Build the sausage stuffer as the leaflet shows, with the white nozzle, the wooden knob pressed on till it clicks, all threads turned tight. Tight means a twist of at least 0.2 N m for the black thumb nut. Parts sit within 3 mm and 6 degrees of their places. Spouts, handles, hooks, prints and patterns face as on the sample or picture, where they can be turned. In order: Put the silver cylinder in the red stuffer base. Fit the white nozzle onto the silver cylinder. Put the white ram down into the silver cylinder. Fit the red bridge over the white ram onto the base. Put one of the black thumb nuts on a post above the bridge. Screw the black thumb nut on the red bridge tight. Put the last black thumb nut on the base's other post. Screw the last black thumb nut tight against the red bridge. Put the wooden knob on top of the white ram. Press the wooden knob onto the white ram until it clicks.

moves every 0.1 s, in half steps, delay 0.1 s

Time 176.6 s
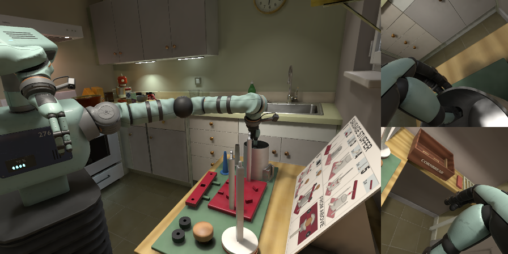C516 R424536359500600500564500424081t513490603i518589604m503590605e362486319 L562585451495597476481476405023t513478605i518443605m504443605e489539465

Lt500496500i500505500m500505500
Lt500496500i500505500m500505500
Lt500496500i500505500m500505500
Lt500496500i500505500m500505500
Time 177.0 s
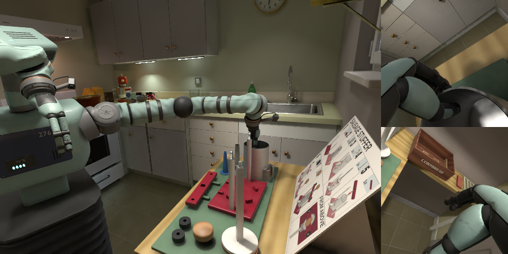C516 R424536359500600500564500424081t513490603i518589604m503590605e362486319 L562585451495597476481476405011t513473605i518449605m504449605e489539465

Lt500495500i500505500m500505500
Li500505500m500505500
Lt500500499i500506500m500505500
Lt500495499i500503499m500501500
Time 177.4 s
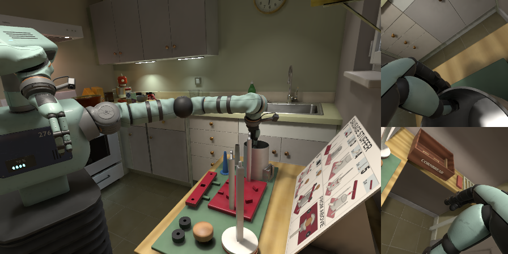C516 R424536359500600500564500424081t513490603i518589604m503590605e362486319 L562585451495597476481476405002t513469605i518455606m504455605e489539465

Lt502482493i499511495m500504497
Lt504468483i498519488m500508494
Lt506462474i498524484m501512492
Lt506463475m501510494
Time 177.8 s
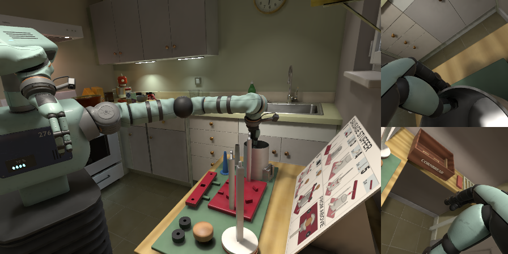C516 R425536359500600500564500424081t513490603i518589604m503590605e362486319 L562585451495597476481476405000t513466604i518457605m503457604e489539465

Lt506463475i498525484m502511494
hold
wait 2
L497482501
L495468502
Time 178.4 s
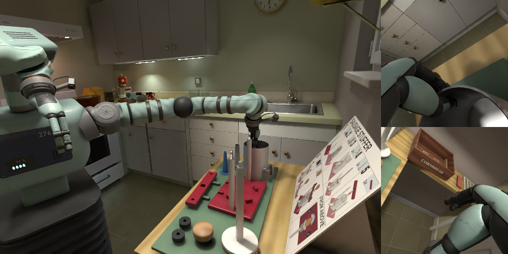C516 R424536359500600500564500424081t513490603i518589604m503590605e362486319 L562585451495597477481476405000t513466604i517457604m503457604e489539465

L490446502
L485424504
L470410508498502499500
L457406513498506499500
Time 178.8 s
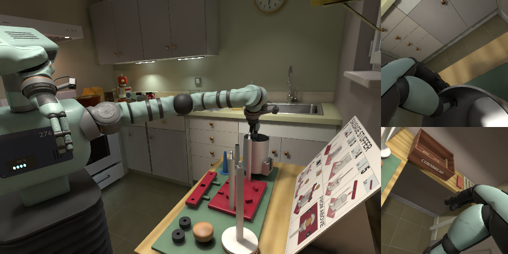C516 R425536359500600500564500424081t513490603i518589604m503590605e362486319 L561573452495597477481477405000t513466604i517457605m503457604e487532468

L447404516498510499500
L439404514497514501500
L438410505497524501500
L441418495498536499500
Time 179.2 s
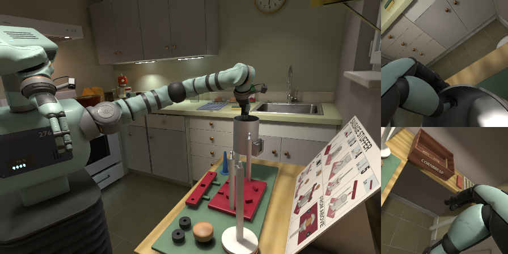C516 R425536359500600500564500424081t513490603i518589604m503590605e362486319 L550553454493597478472477407000t513466604i517457605m503457604e479519478

L447434485498542499500
L458452481499544502500
L467466476500546500500
L473474472498546499500
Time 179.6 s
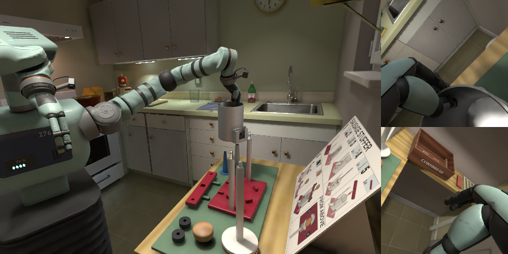C516 R424536359500600500564500424081t513490603i518589604m503590605e362486319 L540542452488598482447478418000t513466604i517457605m503457604e473512482

L477482472498544499500
L479486473498544499500
L480488471498544499500
L481490469498546499500
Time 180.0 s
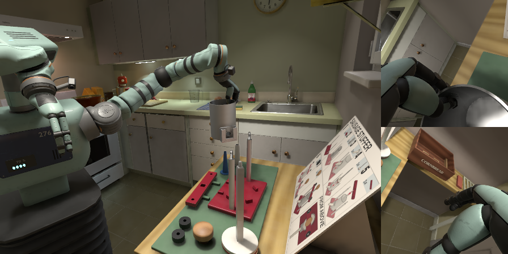C516 R425536359500600500564500424081t513490603i518589604m503590605e362486319 L535540445484598488420480444000t513466604i517457605m503457604e467507486

L483492468497546501500
L483492468497544501500
L483494468498542499500
L483494470498544499500
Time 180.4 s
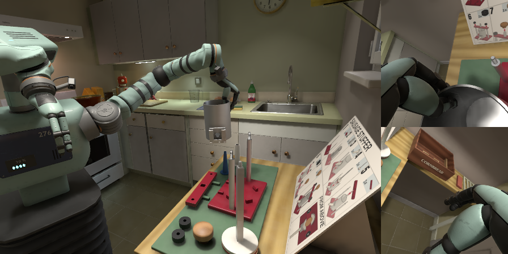C516 R425536359500600500564500424081t513490603i518589604m503590605e362486319 L532539438481598494405480475000t513466604i517457605m503457604e466507487

L483492470496544498500
L483492468498544499500
L484494467498544499500t505464475m502512493
L486500467497544501500
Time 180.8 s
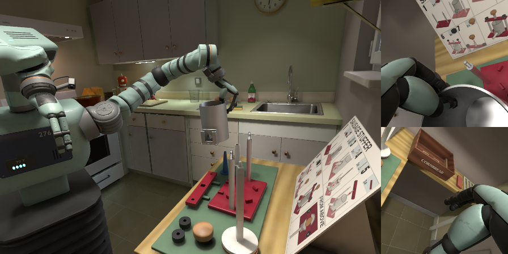C516 R424536359500600500564500424081t513490603i518589604m503590605e362486319 L529539431482598500402482508000t513466604i517457605m503457604e465507488

L488502468497544501500
L489502466497544501500
L491506465498544499500
L492510464498544499500
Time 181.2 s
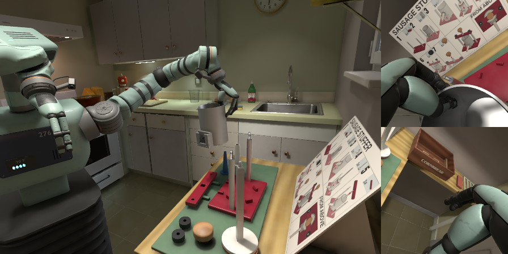C516 R425536359500600500564500424081t513490603i518589604m503590605e362486319 L528541425483598504409483537000t513466604i517457605m502457604e467509487

L494512464497544501500
L497514463497546501500
L500518461498546499500
L503524460500544500500
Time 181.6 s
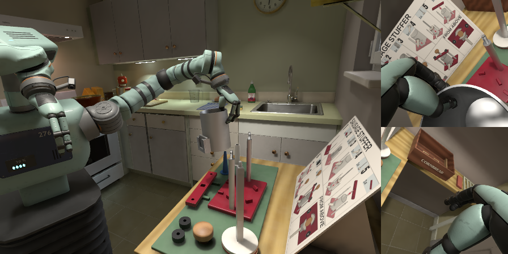C516 R425536359500600500564500424081t513490603i518589604m503590605e362486319 L528546415487599508429485569000t513466604i517457605m502457604e472512484

L505528460499544502500
L505530459497544501500
L508534458497544501500
L513538457500544500500
